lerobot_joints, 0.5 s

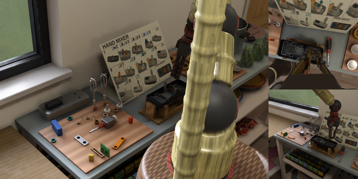R joints 55 48 26 58 17 44 -77, 512 -587 156, 21 4 -98, 19 -98 0, 15. Torso joints 377. Base. Camera -300 695 1038, 53 -64 -55, -75 -66 5
{"j1.pos": 54.8, "j2.pos": 48.1, "j3.pos": 26.2, "j4.pos": 58.0, "j5.pos": 16.6, "j6.pos": 43.7, "j7.pos": -77.1, "grip.pos": 12, "t1.pos": 377.4, "forward.pos": 0.0, "left.pos": 0.0, "turn_left.pos": 0.0}

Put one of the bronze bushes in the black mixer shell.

{"j1.pos": 55.1, "j2.pos": 52.4, "j3.pos": 26.2, "j4.pos": 55.2, "j5.pos": 16.5, "j6.pos": 42.1, "j7.pos": -78.2, "grip.pos": 7, "t1.pos": 377.4, "forward.pos": 0.1, "left.pos": -0.1, "turn_left.pos": 0.0}
